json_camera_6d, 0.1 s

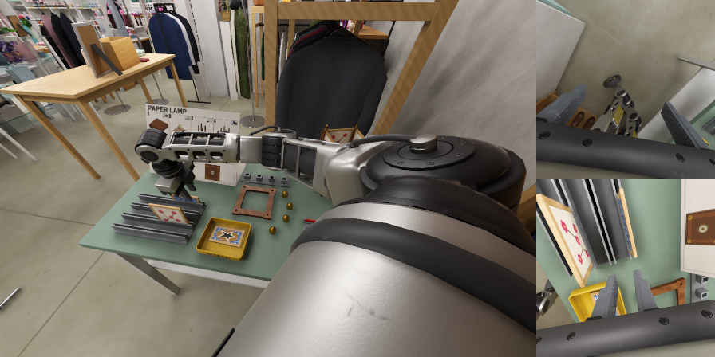R -254 46 581, 4 58 81, 17 -80 57, 24. L -410 355 -12, 0 71 71, -20 -69 69, 110. Base. Head -50 45. Camera 574, 0 -71 -71
{"right": {"position": [-0.254, 0.046, 0.581], "rotation": [-0.984, -0.120, 0.131, 0.174, -0.803, 0.570], "gripper": 0.024}, "left": {"position": [-0.410, 0.355, -0.012], "rotation": [-0.979, 0.144, -0.144, -0.204, -0.692, 0.693], "gripper": 0.110}, "base": [0.000, 0.000, 0.000], "head": [-0.872, 0.784]}

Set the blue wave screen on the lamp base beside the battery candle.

{"right": {"position": [-0.282, 0.038, 0.612], "rotation": [-0.986, -0.119, 0.118, 0.167, -0.744, 0.647], "gripper": 0.024}, "left": {"position": [-0.410, 0.355, -0.012], "rotation": [-0.979, 0.145, -0.143, -0.204, -0.691, 0.693], "gripper": 0.110}, "base": [0.000, 0.000, 0.000], "head": [-0.869, 0.784]}
